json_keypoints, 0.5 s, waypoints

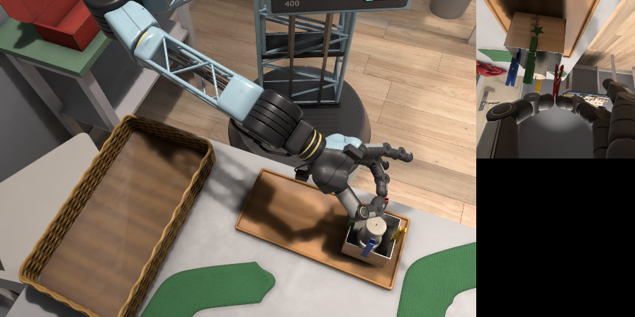R 673 105 147, 30 77 -56, -94 33 -5, 1, tips 0 -15 158, 30 95 176, 0 10 159, -30 95 176. Camera 1000 -106 889, -49 -9 -87, -3 100 -9
{"arm": {"points": [636.8, 12.3, 213.8, 683.4, 101.3, 147.4, 663.2, 108.5, 146.3], "thumb": [0.0, -14.6, 158.4], "index": [30.3, 95.0, 175.7], "middle": [0.0, 10.2, 159.1], "ring": [-30.3, 95.3, 176.4]}}

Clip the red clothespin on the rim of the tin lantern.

{"arm": {"points": [636.8, 12.2, 201.4, 682.8, 101.5, 135.0, 663.9, 108.2, 133.9], "thumb": [0.0, -7.7, 154.1], "index": [30.3, 96.0, 175.6], "middle": [0.0, 1.6, 154.8], "ring": [-30.3, 95.9, 176.1]}}
